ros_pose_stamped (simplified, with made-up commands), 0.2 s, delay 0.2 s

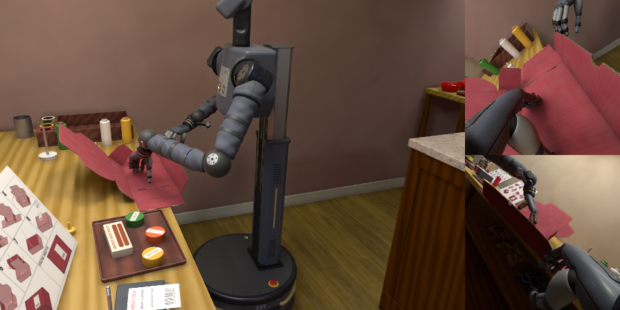R 291 -263 792, 41 29 -87, 71 50 50, 46, tips 15 16 125, 21 78 125, 4 77 125, -13 78 122, -27 80 109. L 453 15 795, 2 -2 -100, -22 97 -3, 96, tips 15 10 122, 21 -106 124, 4 -106 125, -13 -107 122, -28 -103 103. Base. Camera 554 1522 1480, -28 -89 -37, -96 29 2
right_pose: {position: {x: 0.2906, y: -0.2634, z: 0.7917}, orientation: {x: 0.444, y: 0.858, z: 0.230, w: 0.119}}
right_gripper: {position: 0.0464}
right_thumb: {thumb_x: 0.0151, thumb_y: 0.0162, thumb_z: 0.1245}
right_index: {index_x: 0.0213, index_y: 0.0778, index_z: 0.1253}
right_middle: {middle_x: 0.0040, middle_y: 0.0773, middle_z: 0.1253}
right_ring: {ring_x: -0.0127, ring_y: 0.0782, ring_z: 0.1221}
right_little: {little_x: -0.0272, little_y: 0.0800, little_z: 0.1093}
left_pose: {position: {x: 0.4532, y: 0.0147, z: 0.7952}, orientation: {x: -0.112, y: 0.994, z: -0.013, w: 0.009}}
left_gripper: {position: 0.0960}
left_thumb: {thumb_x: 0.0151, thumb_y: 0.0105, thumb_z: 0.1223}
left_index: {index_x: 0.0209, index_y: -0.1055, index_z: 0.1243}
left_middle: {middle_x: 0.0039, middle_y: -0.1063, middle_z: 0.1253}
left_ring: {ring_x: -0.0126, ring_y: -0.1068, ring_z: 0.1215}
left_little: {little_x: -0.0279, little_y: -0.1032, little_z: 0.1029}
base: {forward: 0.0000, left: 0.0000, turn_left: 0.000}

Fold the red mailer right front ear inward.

right_pose: {position: {x: 0.3071, y: -0.2146, z: 0.8000}, orientation: {x: 0.424, y: 0.877, z: 0.204, w: 0.097}}
right_gripper: {position: 0.0465}
right_thumb: {thumb_x: 0.0151, thumb_y: 0.0163, thumb_z: 0.1242}
right_index: {index_x: 0.0213, index_y: 0.0779, index_z: 0.1253}
right_middle: {middle_x: 0.0040, middle_y: 0.0780, middle_z: 0.1254}
right_ring: {ring_x: -0.0127, ring_y: 0.0781, ring_z: 0.1220}
right_little: {little_x: -0.0271, little_y: 0.0802, little_z: 0.1093}
left_pose: {position: {x: 0.4519, y: 0.0192, z: 0.7816}, orientation: {x: -0.110, y: 0.994, z: 0.000, w: 0.001}}
left_gripper: {position: 0.0861}
left_thumb: {thumb_x: 0.0132, thumb_y: 0.0073, thumb_z: 0.1225}
left_index: {index_x: 0.0213, index_y: -0.1050, index_z: 0.1245}
left_middle: {middle_x: 0.0048, middle_y: -0.0972, middle_z: 0.1277}
left_ring: {ring_x: -0.0125, ring_y: -0.1067, ring_z: 0.1214}
left_little: {little_x: -0.0281, little_y: -0.1042, little_z: 0.1028}
